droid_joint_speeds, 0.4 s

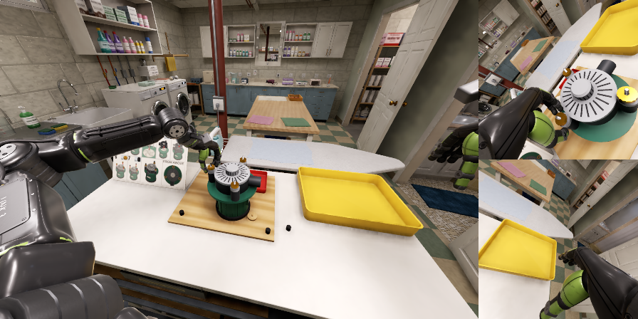R joints 118 43 -93 84 -96 81 -138, 577 -238 1209, -1 0 -100, 100 -4 -1, 96, tips 15 -12 123, 21 106 124, 4 106 125, -13 107 122, -28 104 102. L joints 127 76 -117 110 83 -63 29, 479 363 1077, -1 1 -100, -99 11 1, 33, tips 15 -23 124, 23 -71 125, 6 -71 125, -10 -40 66, -21 -39 59. Torso joints 435. Base. Camera 101 43 1424, 74 39 -55, 47 -88 0

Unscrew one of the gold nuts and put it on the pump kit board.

[0.00, 0.00, 0.00, 0.00, 0.00, 0.00, 0.00, 0.00, 0.000, 0.000, 0.000, 0.000, 0.000, 0.000, 0.000, 0.000, 0.000, 0.000, 0.000, 0.000, 0.000, 0.000, 0.000, -0.36, -0.14, 0.28, -0.73, 1.38, -0.15, -2.54, 0.66, 0.000, 0.000, 0.000, 0.000, 0.000, 0.000, 0.000, 0.000, 0.000, 0.000, 0.000, 0.000, 0.000, 0.000, 0.000, 0.000, 0.000, 0.000, 0.000]
